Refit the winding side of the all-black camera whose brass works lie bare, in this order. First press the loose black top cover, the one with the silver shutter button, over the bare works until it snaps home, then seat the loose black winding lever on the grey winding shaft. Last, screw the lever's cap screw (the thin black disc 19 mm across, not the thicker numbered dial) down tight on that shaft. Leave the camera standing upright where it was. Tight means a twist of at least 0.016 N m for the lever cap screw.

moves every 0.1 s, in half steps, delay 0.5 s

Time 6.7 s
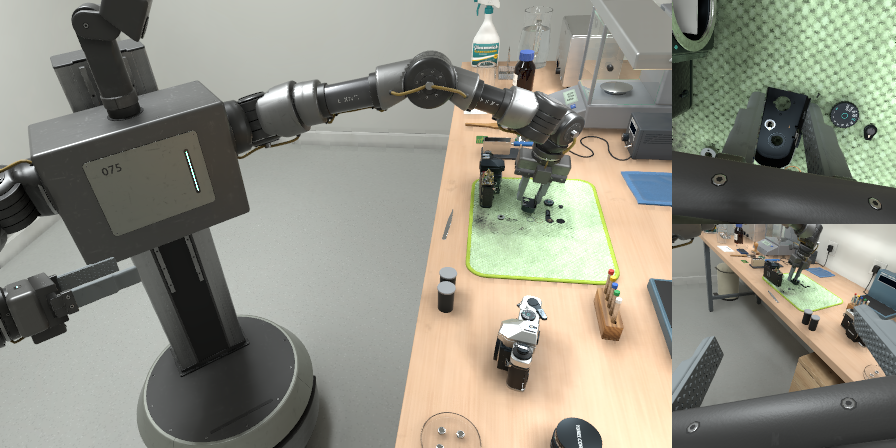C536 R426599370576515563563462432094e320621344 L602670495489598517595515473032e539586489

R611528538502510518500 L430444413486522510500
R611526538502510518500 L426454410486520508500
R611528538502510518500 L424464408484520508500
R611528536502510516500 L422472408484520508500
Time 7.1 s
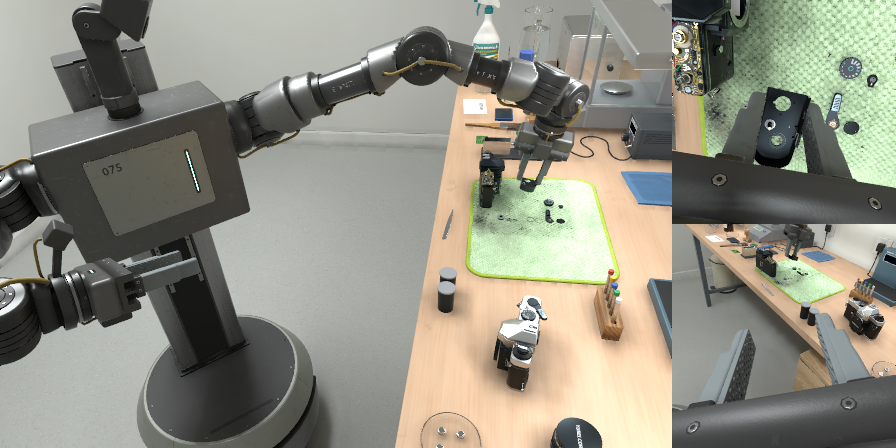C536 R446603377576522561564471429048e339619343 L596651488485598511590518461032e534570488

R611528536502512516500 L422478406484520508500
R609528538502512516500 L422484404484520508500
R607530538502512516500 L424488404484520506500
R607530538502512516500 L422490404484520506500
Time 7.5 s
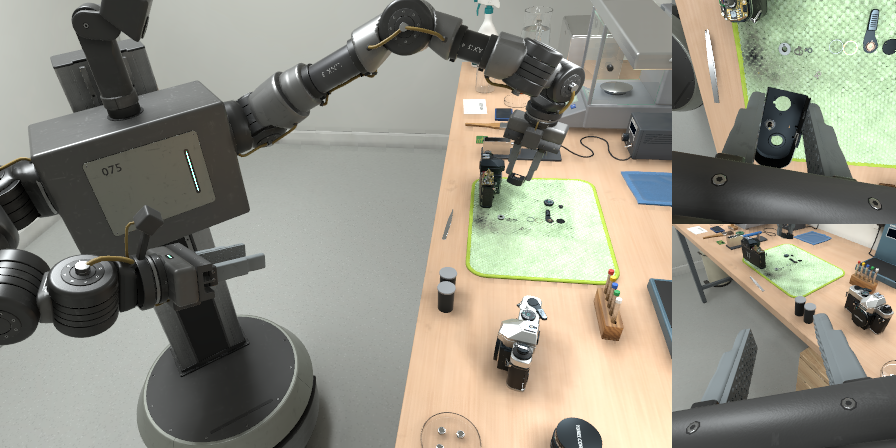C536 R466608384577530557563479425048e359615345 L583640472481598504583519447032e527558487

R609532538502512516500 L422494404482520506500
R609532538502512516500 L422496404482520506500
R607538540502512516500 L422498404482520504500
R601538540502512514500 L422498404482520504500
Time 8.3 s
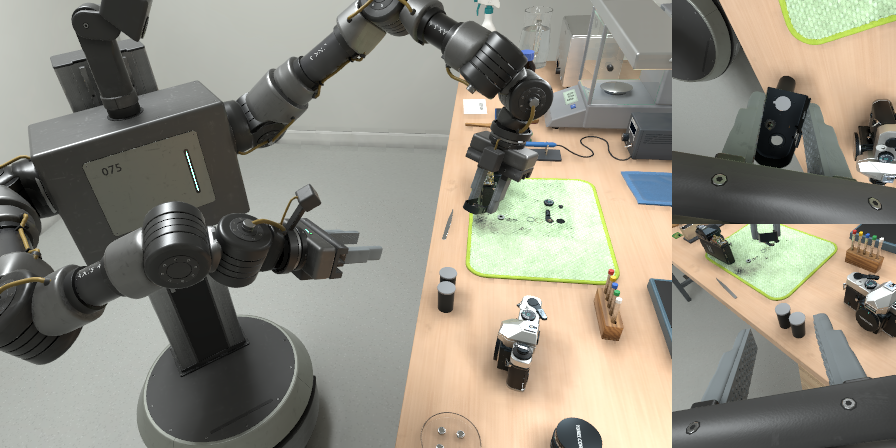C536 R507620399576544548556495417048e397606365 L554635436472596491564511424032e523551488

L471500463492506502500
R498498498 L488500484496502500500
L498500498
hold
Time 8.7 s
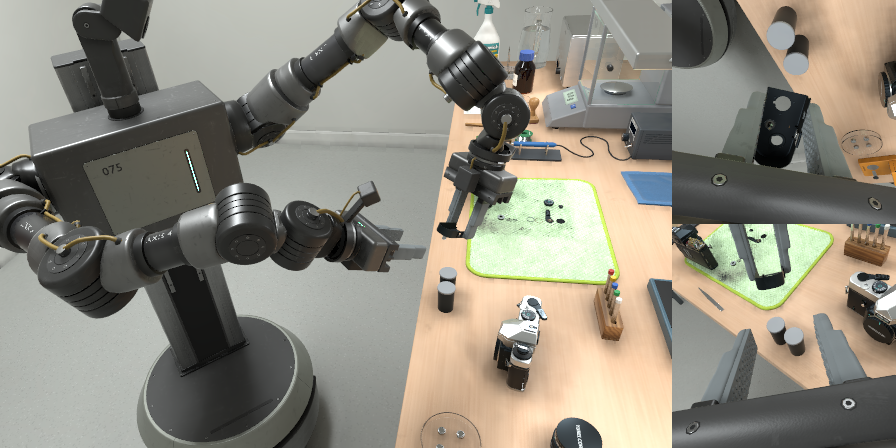C536 R522627405575550544551500414048e409602378 L540635418468594484554504416032e523552484

hold
R512508506
R526516513498502500500
R536522521
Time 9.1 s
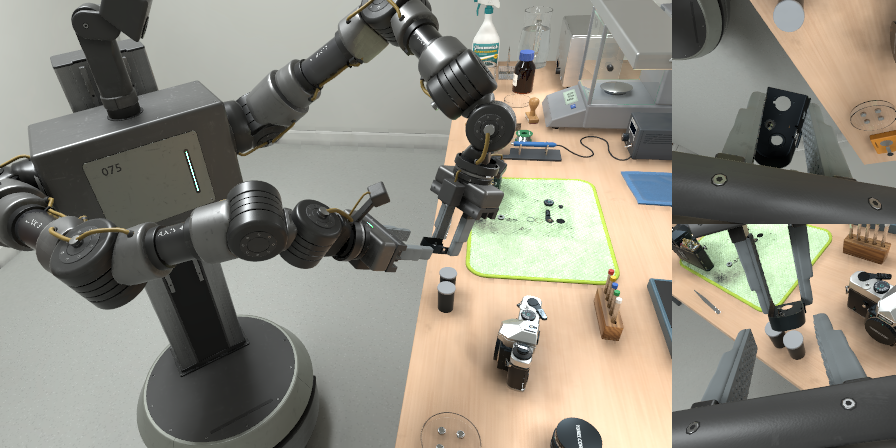C536 R523627406575550543550500413048e409602378 L535635412467593481550500414032e523553483

R534520521496500500500
R522514514
hold
hold
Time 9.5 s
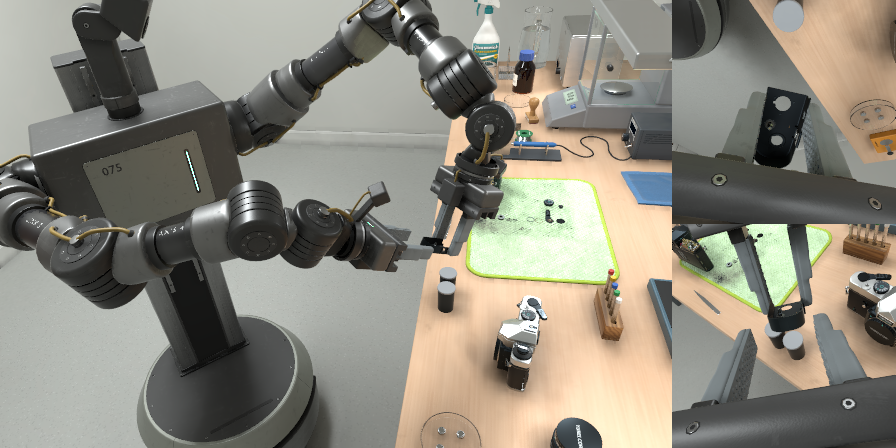C536 R524628406575550543550500413048e411602380 L535635412467593481550500414032e523553483

R498500498500500500497
hold
R500500500
hold
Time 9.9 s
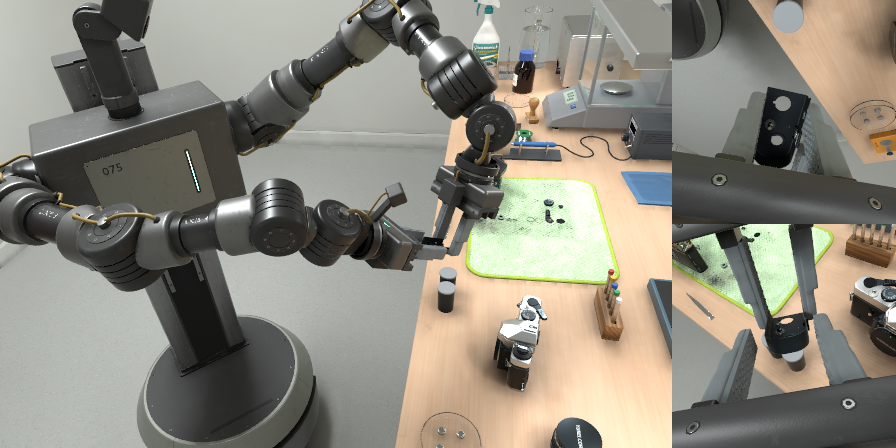C536 R530631410575551542550499413048e415602387 L535635412467592481550500414032e523553483

R500498500500500500497
hold
R498500500500500500497
hold
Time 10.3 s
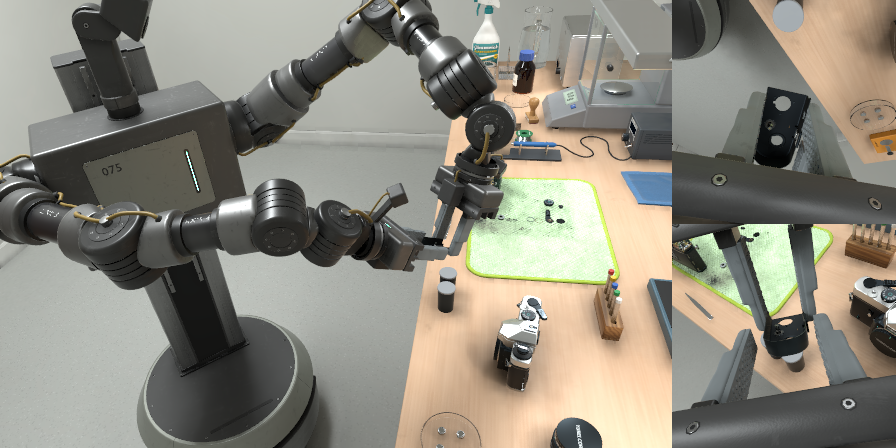C536 R530631409575551542550499413045e415602386 L535635412467593481550500414032e523553483

R500500500500502500497
hold
R500500502500500500497
hold
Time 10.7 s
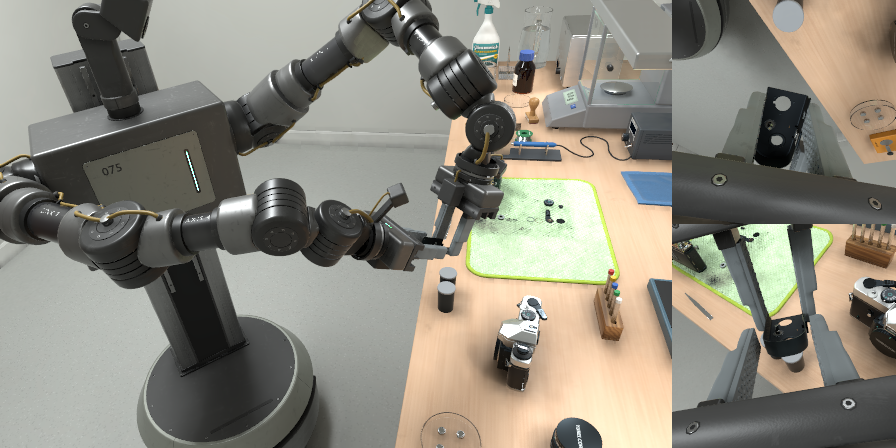C536 R530631409575551542550499413042e415602387 L535635412467593481550500414032e523553483

R498500502500498500497
hold
R498498502500500500497
hold
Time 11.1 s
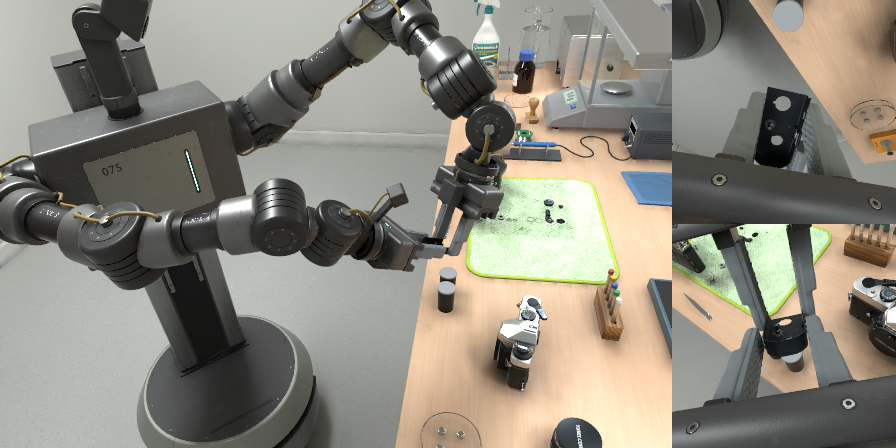C536 R530631409575551542549499413034e415602386 L535635412467593481550500414032e523553483

R498498502500500500497
hold
hold
L500500498500500500524
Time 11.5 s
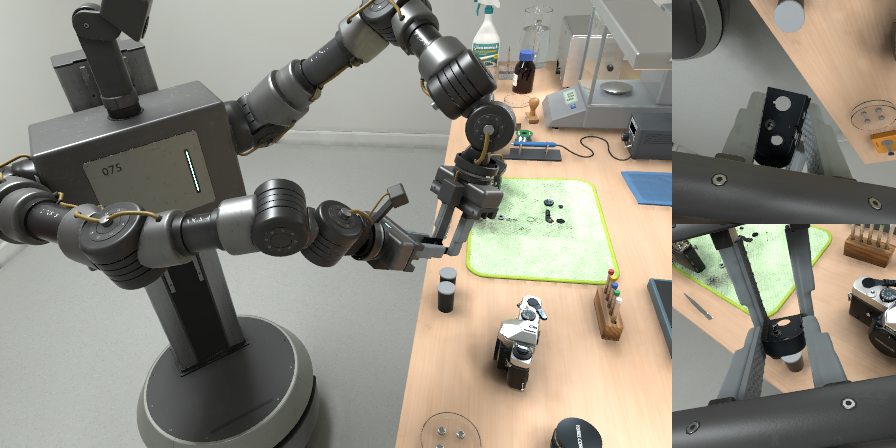C536 R530631409575551542550499413032e415602386 L535636412467592481550500413032e523553483

hold
hold
R500500500
hold
hold
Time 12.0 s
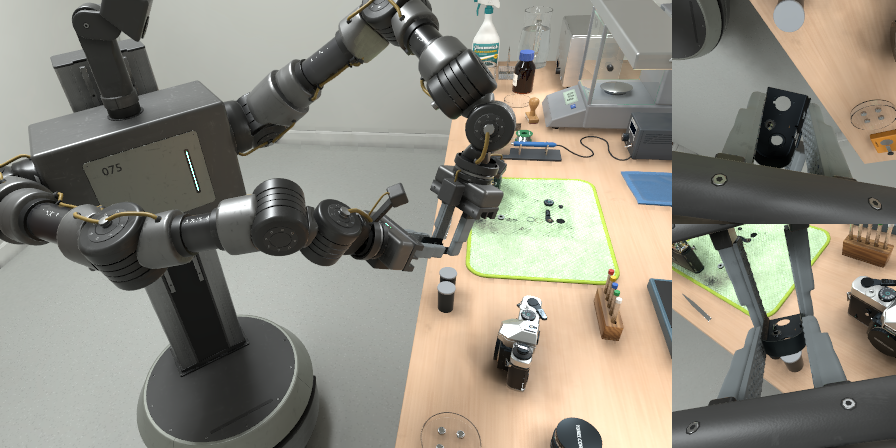C536 R530631409575551541549499413031e415602386 L535635412467592481550500413032e523553483

R498500500518512510500 L498498500498500502500
R498500500551532527500e500502498 L496496498496502506500
R500500500579552540500 L496496494492504510500
R500498500589560548500e500502496 L496496494492504512500
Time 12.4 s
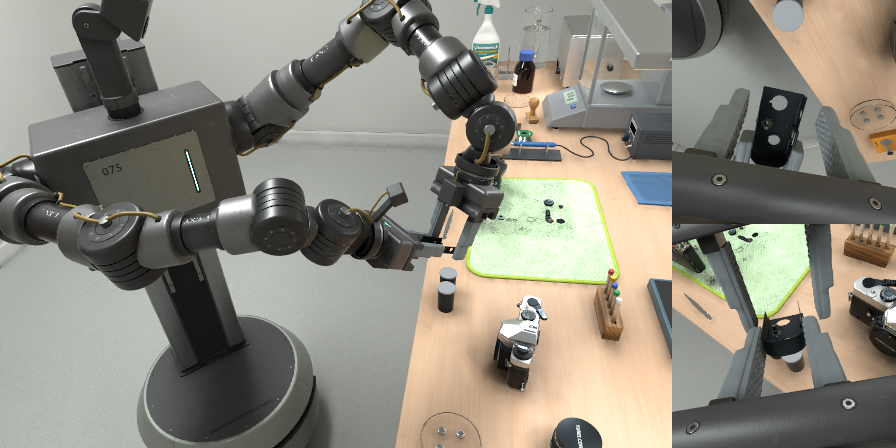C536 R530631409575551542549499413031e415602386 L535635412467592481550500413056e523553483

R500500500591562550500 L496498494492502512500
R500498498591562550500e500498496 L494496494492502512500
R500500500593562550500 L494496494492502510500
R500500498591562548500e498504494 L498498496496502506500
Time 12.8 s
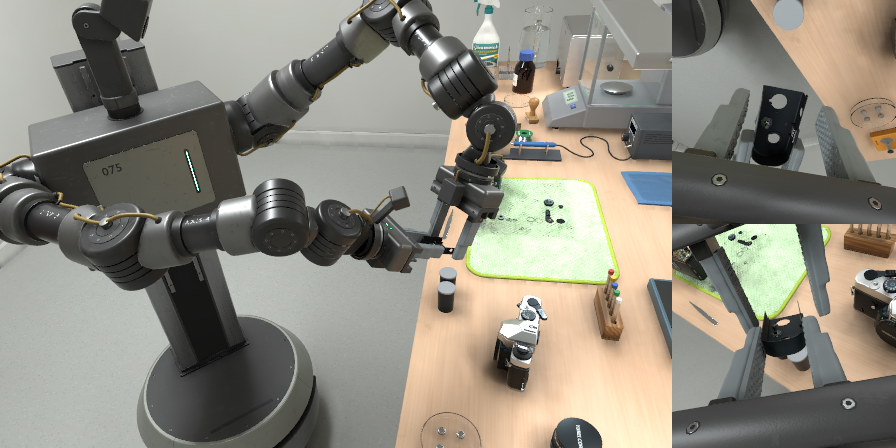C536 R530631409575551542537521409031e415603386 L534635411465591480549500413056e524554484

R500500500591562550500e500500498
R498500500591562550500e498498496
R498498500591562548500e498502500 L498498500
R498498502593562548500e498502498
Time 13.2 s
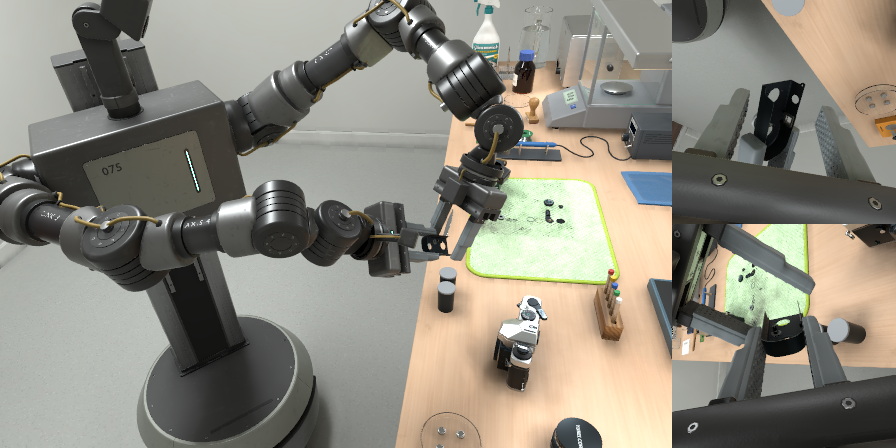C536 R530631409576550542487574434031e415603386 L534635410457587476548499412056e527557486

R498502500593562550500e500500500 Le502504502
R500500500593562550500e500496502
R500500500591562550500e502496502
R500496500591562548500e498492498
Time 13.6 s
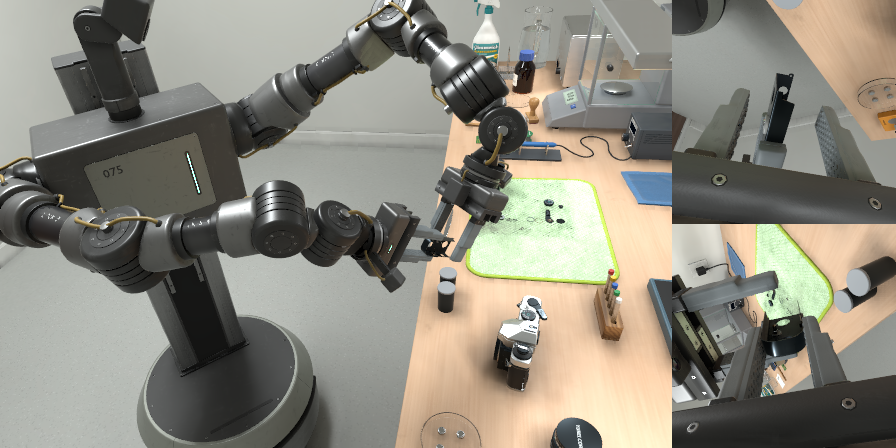C536 R530631409576551541446584497031e415604386 L534634410455586475547499412056e527557485

R498498500575550540500
R498500500542528523500
R500500500
hold
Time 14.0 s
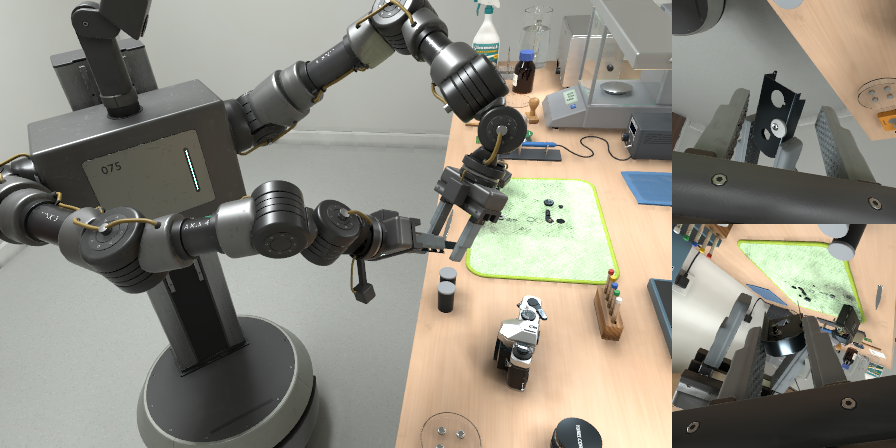C536 R530631409576551540437545563031e415603386 L533635410455586475547499412056e527558486

hold
hold
hold
L494498502498502502494
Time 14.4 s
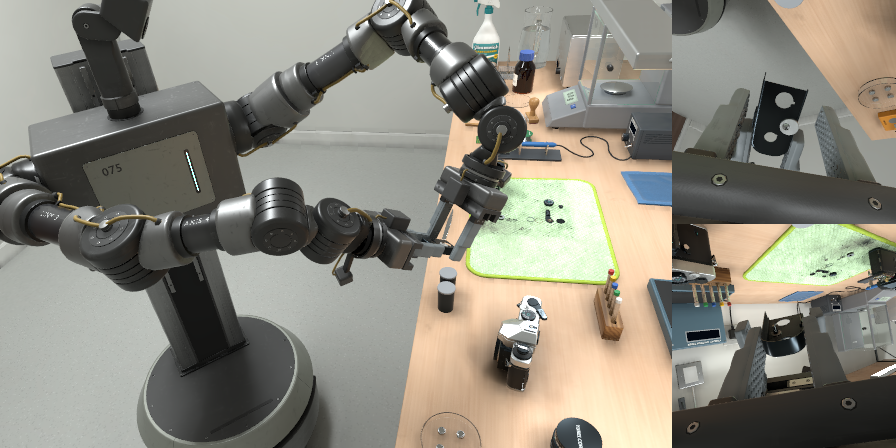C536 R530631409576552540453501588031e415603387 L533634410455586475547499412056e527558486

L490496504498504502460
L490496504498504502460
L494496502500502502460
L498498500500500500465
hold
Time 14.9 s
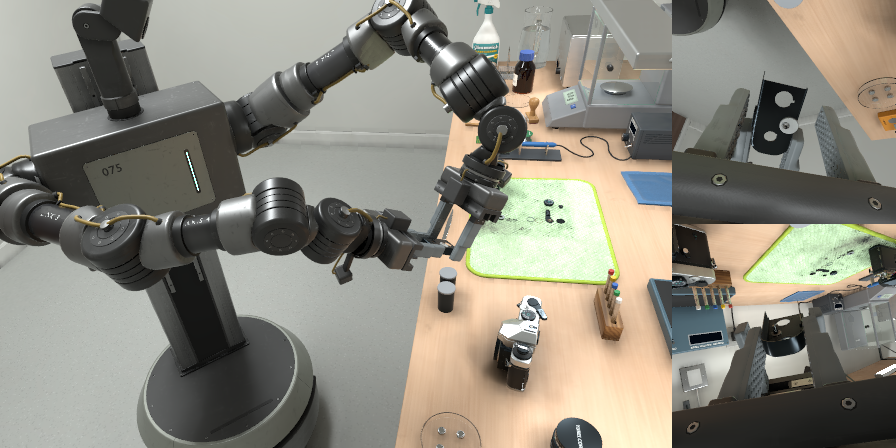C536 R530631409576552540453501588031e416603387 L533634410455586475547499412056e527558486

hold
hold
hold
R500500500500500500521
hold
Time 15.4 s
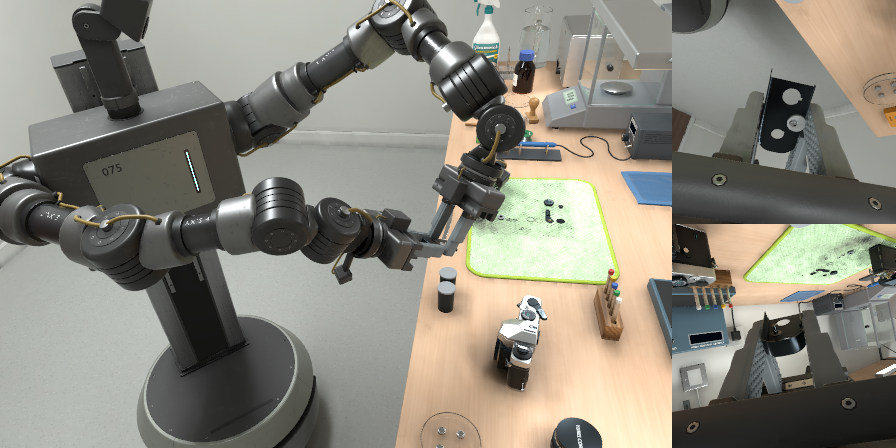C536 R530631409576551540453501588031e415603387 L532634410454585475546499411034e527558487

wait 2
L500500500
hold
R492496496
R482488490
R466476483 L506500510502498500500
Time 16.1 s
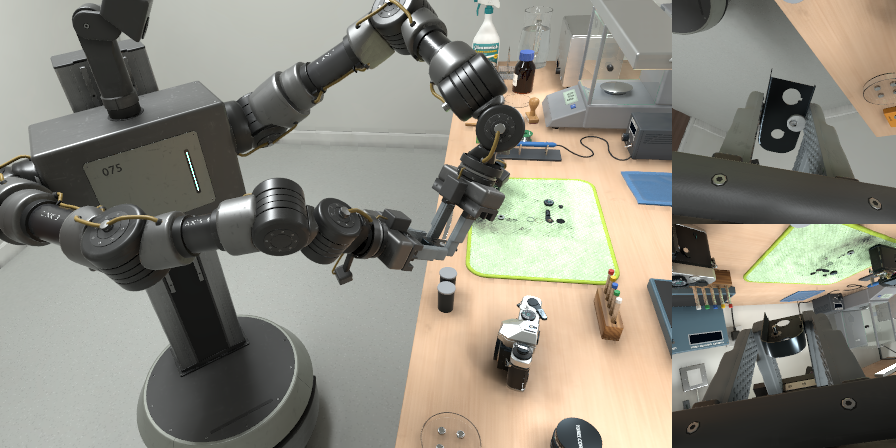C536 R530631409576551540453501588052e416603387 L532634410454585475546499411034e527558487

R451468475e457494441 L519502530506492498500
R443460471 L531506557512486496500
R439460469 L538510585518480492500
R441458471 L540512603520476490500
R441460469 L540514613520474490500
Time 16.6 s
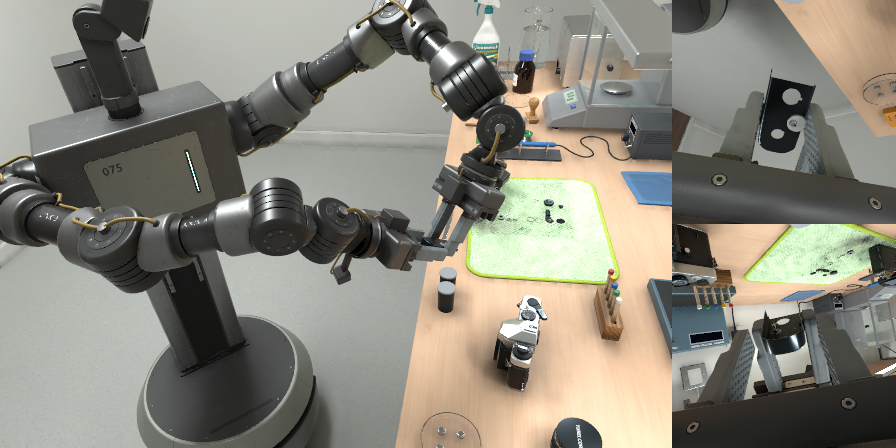C536 R528630408576552540453501588052e413603383 L532634410454585475546499411034e527558487

R447464473 L538516613520474490500
R456470477 L536516613520474490500
R470480485 L534516615520472488500
R484490492 L532516615518472488500
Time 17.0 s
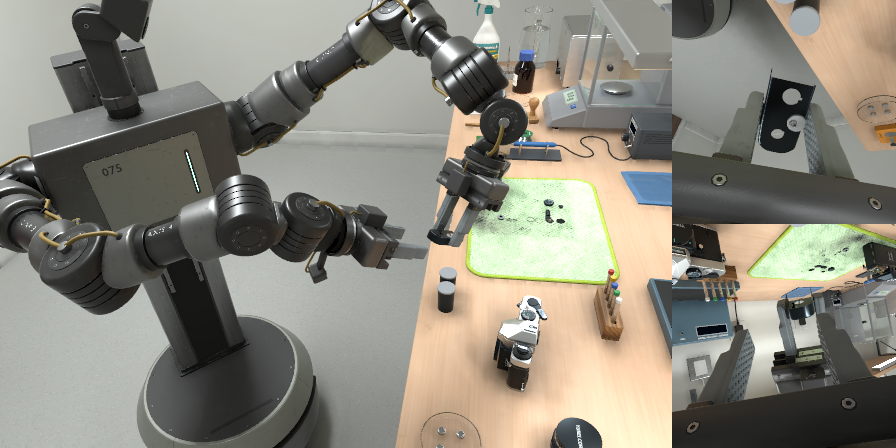C536 R518623403576551540453501588052e404602371 L538635422459589478554504416034e527555495

L532516617518472488500
L532516615518472488500
L532516615518472486500
L530516613516472486500
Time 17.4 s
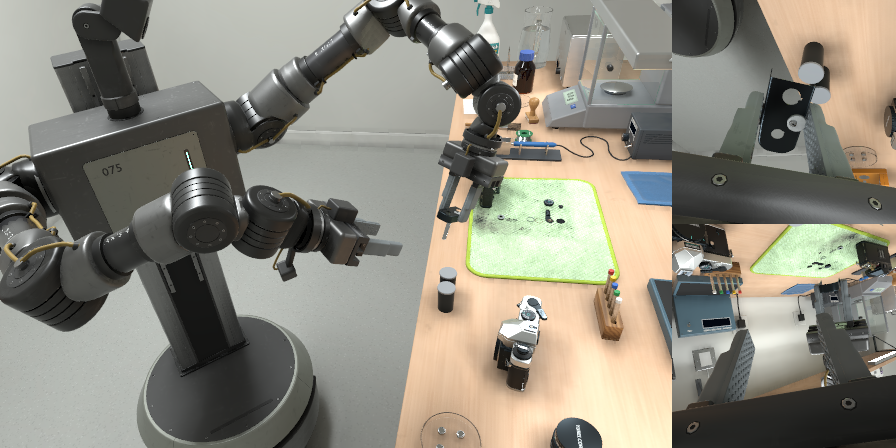C536 R508616398576551540453501588052e397600365 L545638443469593483568509428034e526553508

L530518615516472486500
L530520615514470486500
L530522615514470486500e479504562
L530522615512470484500
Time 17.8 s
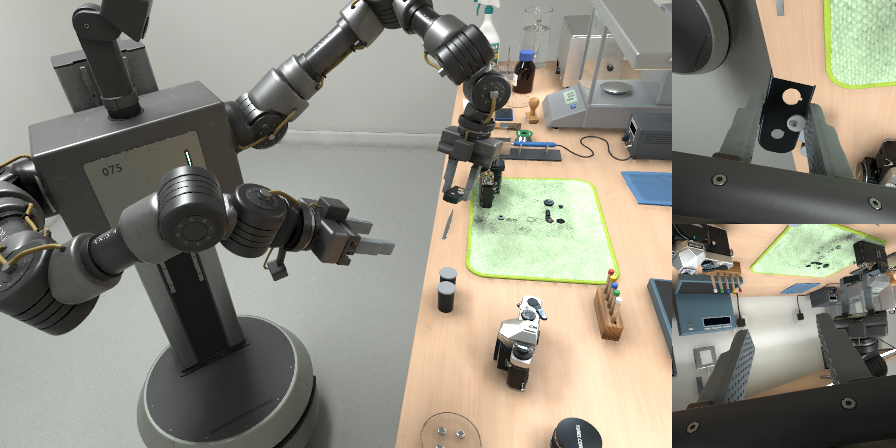C536 R507616397576552540453501588052e396600365 L551642465479597488581511443034e523554522

L526522603512474486500
L520526584508478488500
L513520556506486492500
L507512526
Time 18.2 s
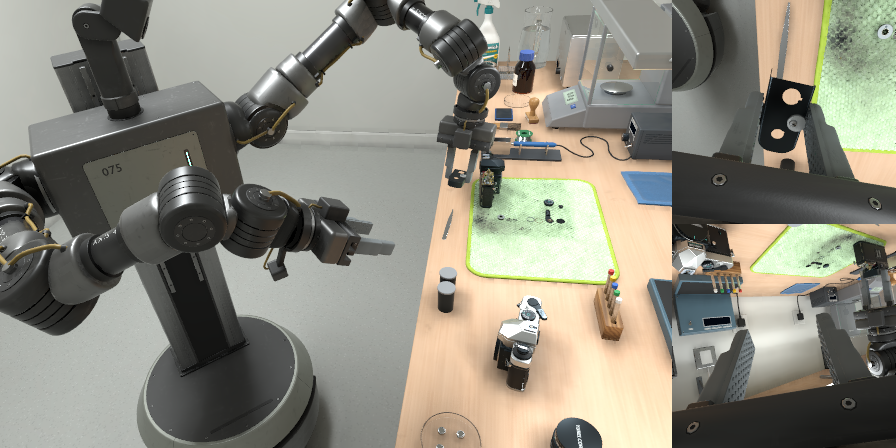C536 R507616397576551540453501588052e396600365 L557645487489599494591507460034e520556535

L502502508502498498500
hold
hold
hold
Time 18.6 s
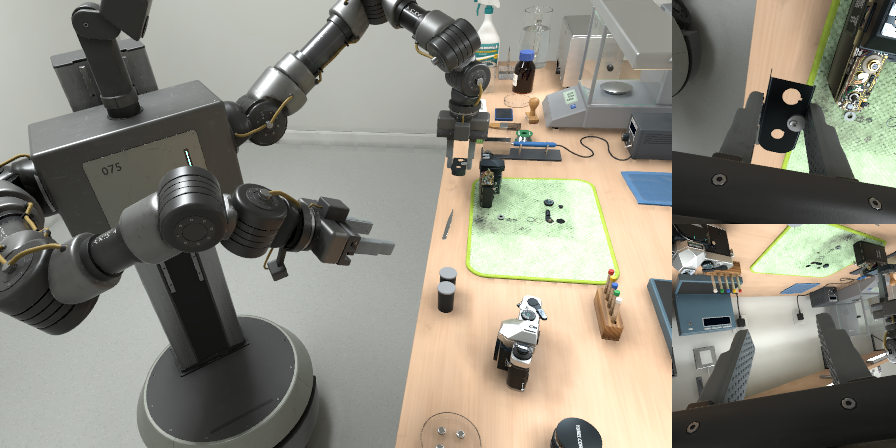C536 R507616397576551540453501588052e396600365 L561649503498600498597502474034e517557542

hold
L508498498
L516498494
L528500491
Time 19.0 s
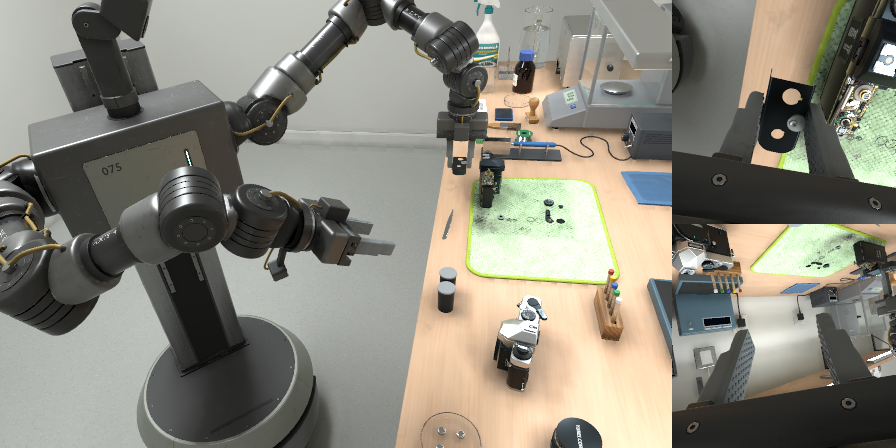C536 R507616397576551540453501588052e396600365 L562651507500600500597500477034e517558544

L534502491
L540504489
L538504489
L538506489
L538508491
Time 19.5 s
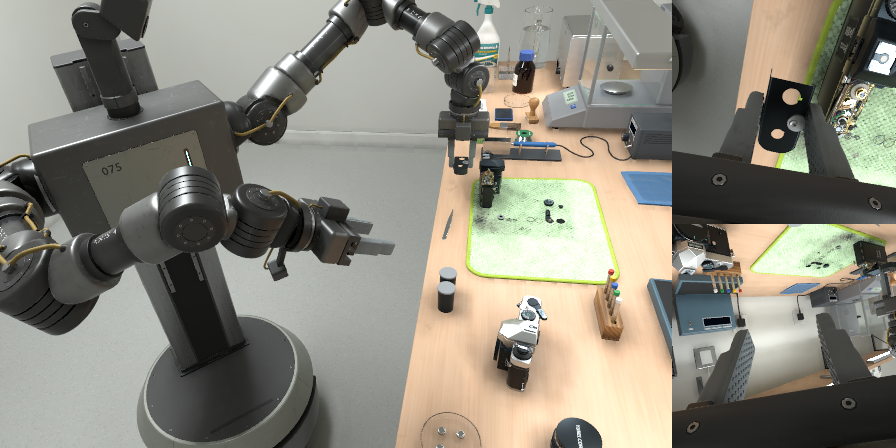C536 R507616397576551540453501588052e396600365 L563651506500600500597500477034e518558542

L536514493
L532518493500498498500
L524522496
L514520498
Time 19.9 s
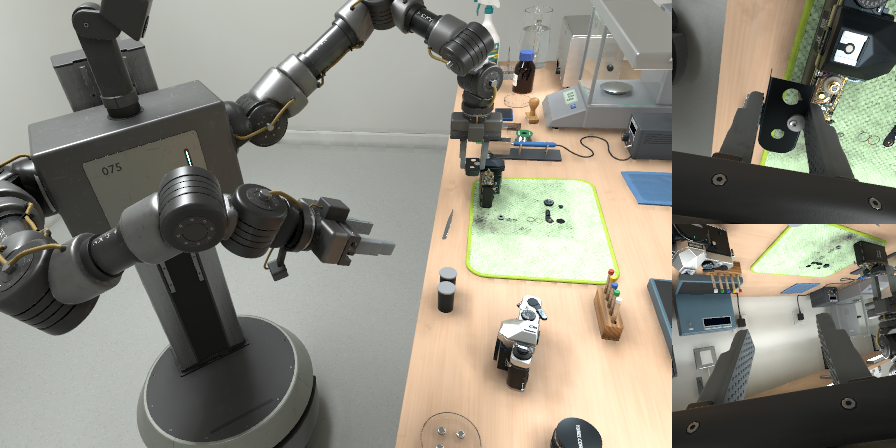C536 R507616397576552540453501588052e396600365 L571651504499600500597501477034e522560537

hold
L500504500
hold
hold
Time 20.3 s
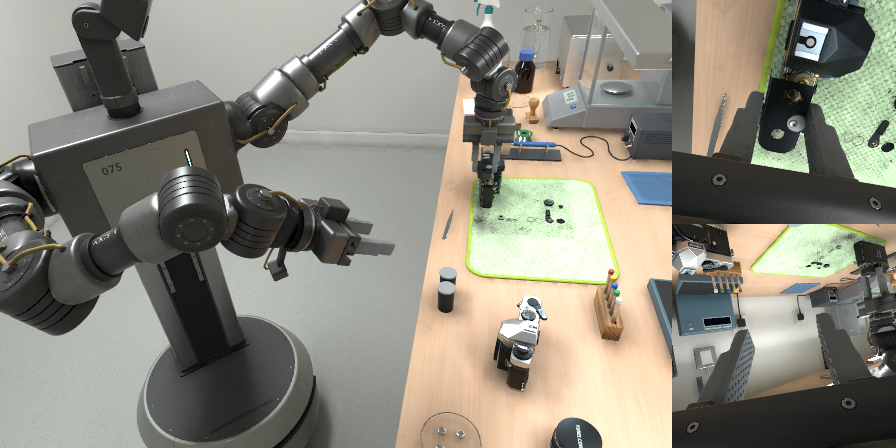C536 R507616397576552540453501588052e396600365 L577654503500600500598500478034e526563532

hold
hold
L500500502500502500500
L500502502
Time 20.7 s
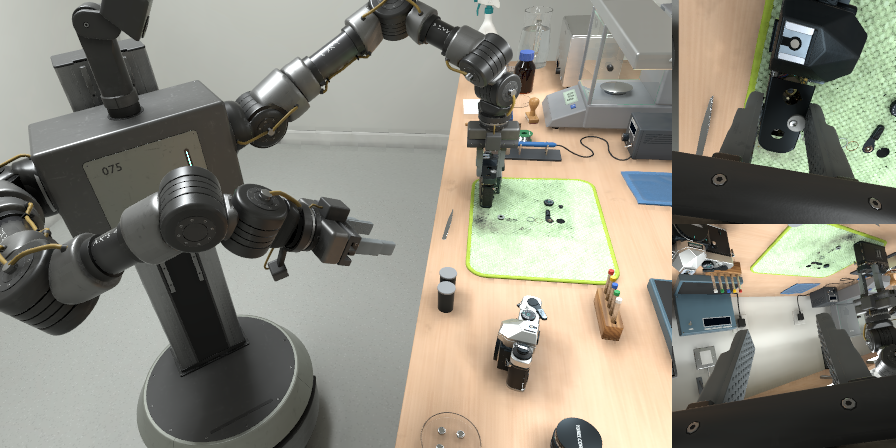C536 R507616397576552540453501588052e396600365 L579657503500600500598500478034e527564532

L500504502500502502500
L498506502
hold
L498502500
L498502500
hold
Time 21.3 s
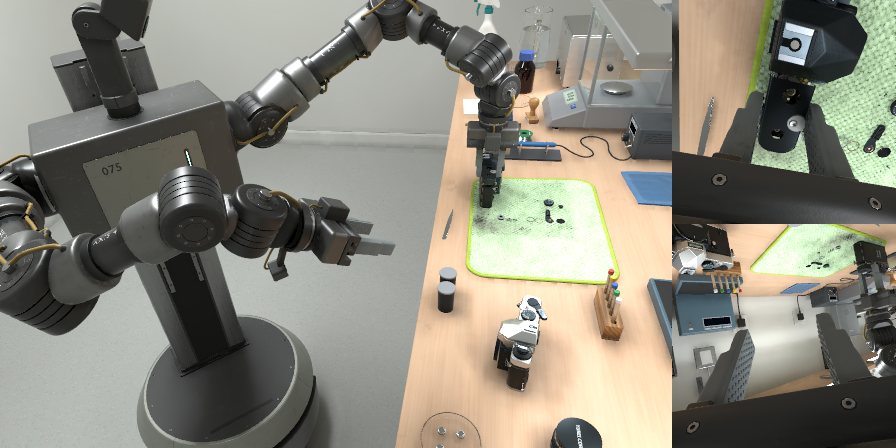C536 R507616397576551540453501588052e396600365 L579657503500600500597500477034e527564532

L500504500
L500504500
L500506500
L500506500
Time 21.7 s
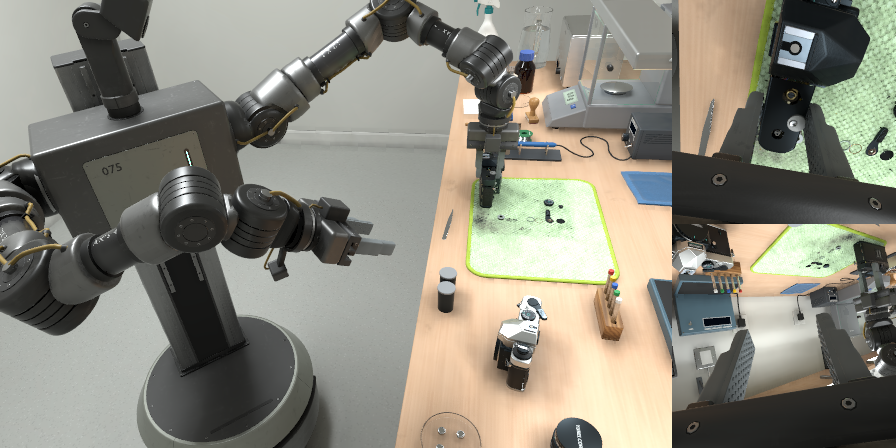C536 R507616397576551540453501588052e396600365 L578658503499600500597501477034e527564532

L500500500
hold
hold
hold
